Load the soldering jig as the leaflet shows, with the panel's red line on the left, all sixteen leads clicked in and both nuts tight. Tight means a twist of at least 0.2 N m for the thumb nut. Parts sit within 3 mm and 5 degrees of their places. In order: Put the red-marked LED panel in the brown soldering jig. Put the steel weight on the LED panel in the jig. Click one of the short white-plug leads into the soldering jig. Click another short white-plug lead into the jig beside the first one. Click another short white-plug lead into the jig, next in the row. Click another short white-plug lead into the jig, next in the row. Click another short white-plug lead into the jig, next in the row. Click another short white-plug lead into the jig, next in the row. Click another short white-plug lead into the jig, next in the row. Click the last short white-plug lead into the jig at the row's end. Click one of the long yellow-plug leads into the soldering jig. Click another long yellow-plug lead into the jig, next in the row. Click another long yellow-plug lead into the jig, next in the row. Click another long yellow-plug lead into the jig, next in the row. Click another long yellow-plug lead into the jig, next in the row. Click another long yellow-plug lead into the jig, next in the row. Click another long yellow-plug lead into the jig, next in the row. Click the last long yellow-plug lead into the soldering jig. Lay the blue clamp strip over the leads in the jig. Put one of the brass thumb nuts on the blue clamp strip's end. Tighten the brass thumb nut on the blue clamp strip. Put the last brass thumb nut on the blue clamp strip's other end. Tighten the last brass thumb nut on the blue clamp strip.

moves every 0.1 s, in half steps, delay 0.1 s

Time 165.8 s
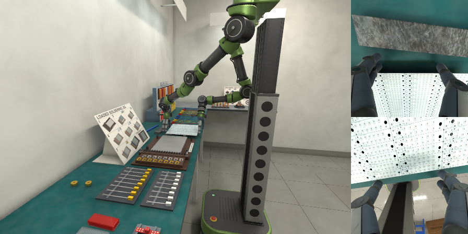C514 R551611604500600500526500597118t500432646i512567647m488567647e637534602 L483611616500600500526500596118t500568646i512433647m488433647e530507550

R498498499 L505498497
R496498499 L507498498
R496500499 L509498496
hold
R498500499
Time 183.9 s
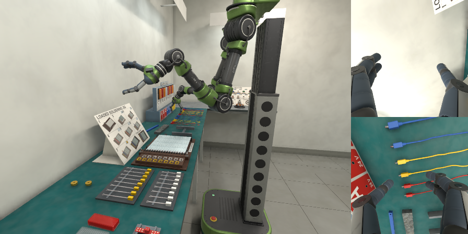C514 R501595699500600500596500473068t500457645i512542646m488542647e579534633 L446504457401513504509584447119t500569645i512433646m488433647e561537491

B500504500
B500513500
B500525500
R502494492 B500537500
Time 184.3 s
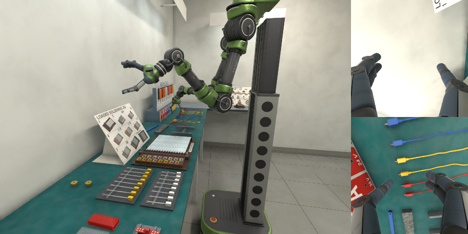C514 R501595697500600499596500473068t500457645i512542646m488542647e579534631 L446504455401513504509584446119t500569645i512433646m488433647e560537489

B500547500
B500556500
B500562500
B500566500
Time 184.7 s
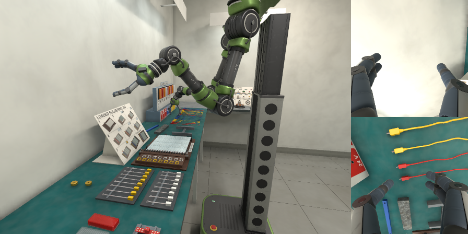C514 R497595676500600500596500473068t500457645i512542646m488542647e576534613 L442504434401513504509584447119t500569645i512433646m488433647e557537471

B500567499
B501566499
B501563500
B500557500
